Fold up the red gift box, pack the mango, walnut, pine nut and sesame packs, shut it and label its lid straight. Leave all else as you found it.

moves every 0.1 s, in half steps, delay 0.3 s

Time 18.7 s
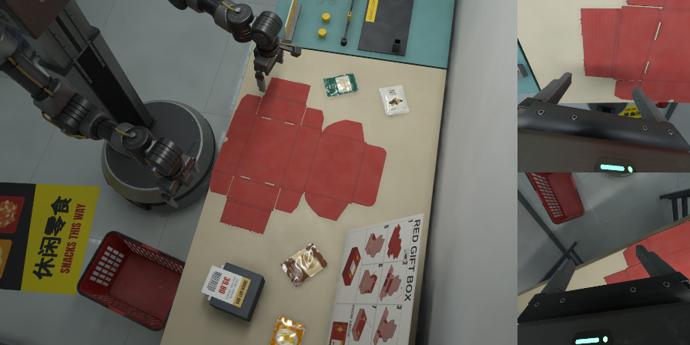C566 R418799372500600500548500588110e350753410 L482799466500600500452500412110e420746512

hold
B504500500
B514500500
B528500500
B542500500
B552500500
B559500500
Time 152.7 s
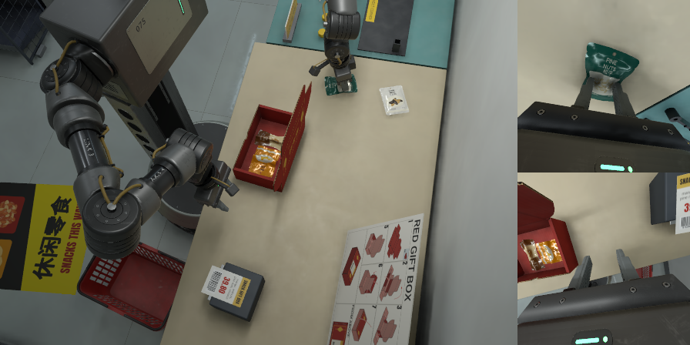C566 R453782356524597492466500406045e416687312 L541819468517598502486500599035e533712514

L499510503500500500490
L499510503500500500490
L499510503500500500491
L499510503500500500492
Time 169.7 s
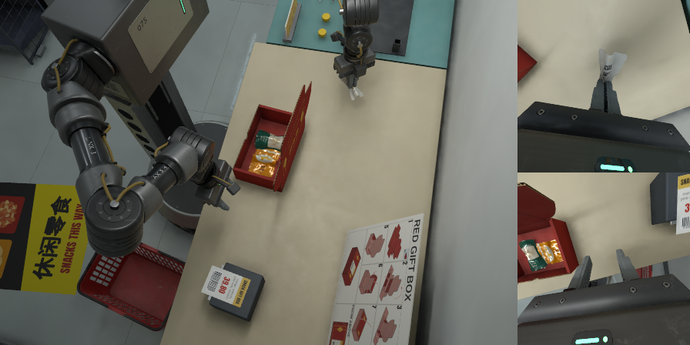C566 R453783356524597491466500406045e416687312 L536797452501600493590502543003e533701513

L358484474476462485500e493502387
L381480421484462494500e478468304
L401482376496462501500e445440261
L420484356501462502500e420440273
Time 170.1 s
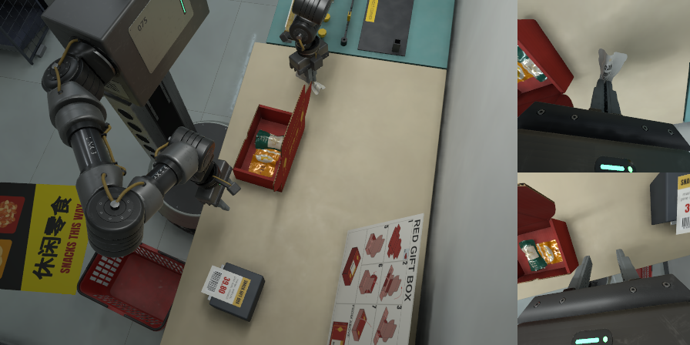C566 R453782357524597491466500406045e416687312 L506793455512598482577502564003e533703507

L434492352502462499500e401448306
L444496350499464496500e390460333
L453502349500464493500e387480357
L461502346502464492500
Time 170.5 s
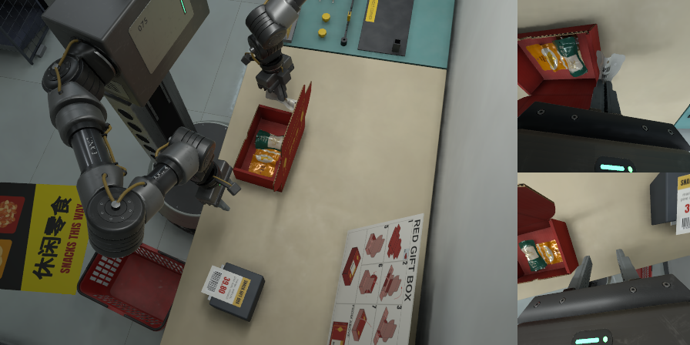C566 R453783355524597492466500406045e416687312 L487790432518597483559504581003e520692464

L470530378503472493500
L484572436e453574454
L498590487
L504582507
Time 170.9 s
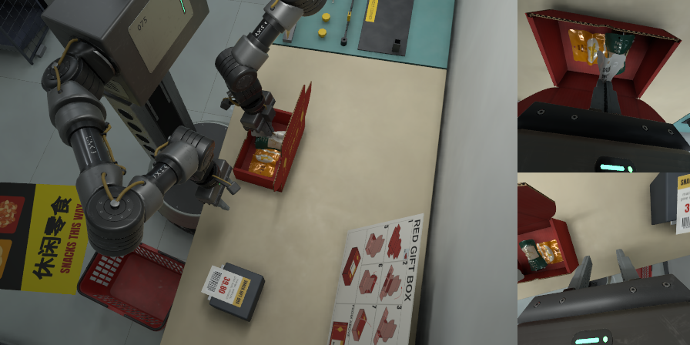C566 R453783356524597491466500406045e416687312 L479791402526596489537500593003e498692439

L504562507
L499550503e501548504
L500536500499500498500e502542506
L500522500499500498540e507536510
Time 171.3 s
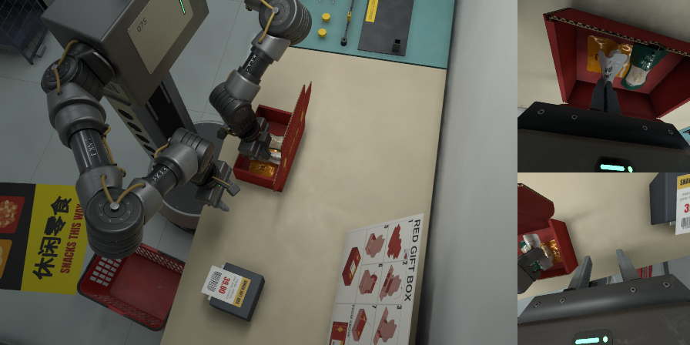C566 R454783356524597491466500406045e416687312 L478807398527596491534500594003e496706436

L501510502500500500540
L501504504500500500540
L501500502500500500540
L500500500500500500528
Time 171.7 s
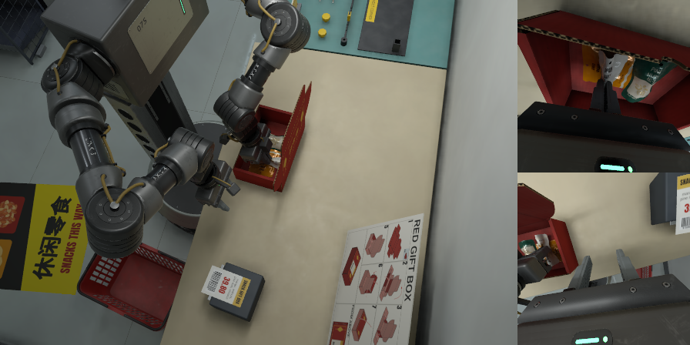C566 R453783356524597492466500406045e416687312 L477813397527596490534500594003e496713438

hold
hold
L501488502
L501472502
